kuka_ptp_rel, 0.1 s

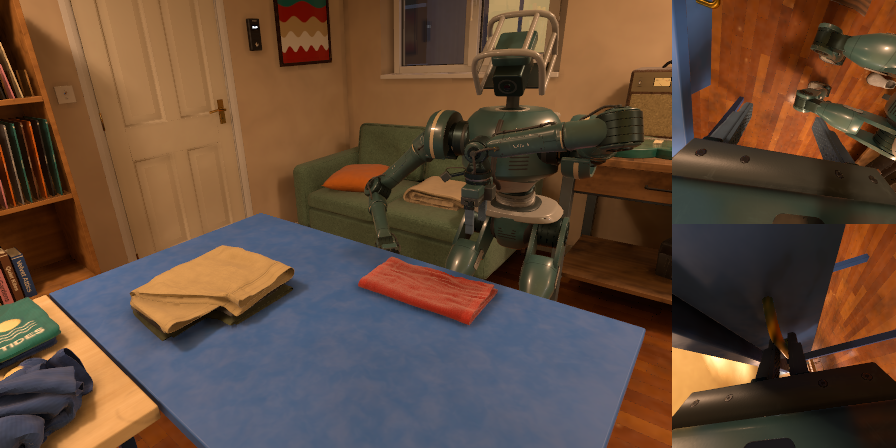R joints 13 48 -50 99 -131 -15 -94, 490 -144 692, 77 63 -5, -6 0 -100, 12. L joints 111 20 -104 114 110 -77 0, 339 25 850, -7 0 -100, -100 -2 7, 84. Torso joints 244. Base. Camera 1421 423 1311, -71 -59 -37, -62 78 -6

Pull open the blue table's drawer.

R: PTP_REL {A1 0.20, A2 0.12, A3 0.02, A4 0.08, A5 0.07, A6 0.16, A7 0.13}
R: GRIP(0.0)
